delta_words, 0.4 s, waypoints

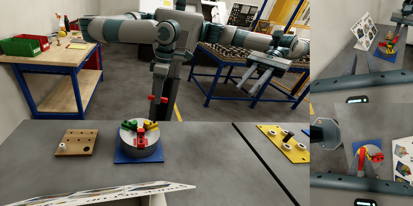R 52 332 524, 0 100 0, -17 1 -99, 17. L 343 214 457, -63 54 -55, -66 0 75, 32. Base. Camera 567, 7 56 83, 99 -12 0

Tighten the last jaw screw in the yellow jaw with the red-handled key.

R down 1 ccw 58 close 17 L right 0 tipaway 0 B500500500
